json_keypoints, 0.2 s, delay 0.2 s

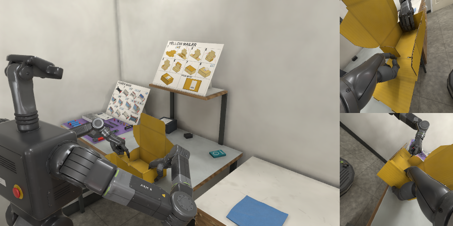R 440 -184 15, 3 15 -99, 13 98 15, 2, tips 18 44 121, 23 62 125, 4 60 124, -12 59 120, -28 58 109. L 511 114 13, -10 -22 -97, -37 91 -18, 0, tips 33 -78 94, 28 -110 121, 5 -40 64, -10 -37 59, -22 -38 54. Base. Camera -376 -771 720, 80 50 -34, 53 -85 0
{"right": {"points": [435.8, -201.7, 133.7, 438.3, -195.0, 13.4, 441.2, -173.2, 16.8], "thumb": [18.4, 43.6, 120.9], "index": [22.7, 61.6, 125.3], "middle": [4.2, 60.1, 124.1], "ring": [-12.1, 59.3, 120.1], "little": [-27.8, 58.4, 108.8]}, "left": {"points": [522.6, 140.7, 128.9, 507.4, 122.8, 10.8, 514.9, 104.6, 14.3], "thumb": [32.9, -78.1, 94.3], "index": [28.5, -110.2, 120.7], "middle": [5.4, -39.9, 63.9], "ring": [-9.6, -37.5, 58.8], "little": [-21.7, -37.5, 54.3]}, "base": [0.0, 0.0, 0.000]}

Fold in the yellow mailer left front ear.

{"right": {"points": [433.5, -199.6, 112.3, 434.4, -195.1, -8.0, 436.9, -175.4, -5.6], "thumb": [19.5, 67.4, 108.7], "index": [20.4, 41.7, 117.0], "middle": [4.4, 53.2, 121.3], "ring": [-12.0, 58.1, 119.7], "little": [-27.7, 57.7, 108.6]}, "left": {"points": [502.6, 214.2, 128.4, 483.1, 196.3, 10.9, 488.4, 177.4, 14.6], "thumb": [32.8, -78.3, 94.2], "index": [28.3, -109.7, 120.8], "middle": [5.4, -39.9, 63.8], "ring": [-9.7, -37.5, 58.6], "little": [-21.8, -37.0, 54.8]}, "base": [0.0, 0.1, 0.001]}
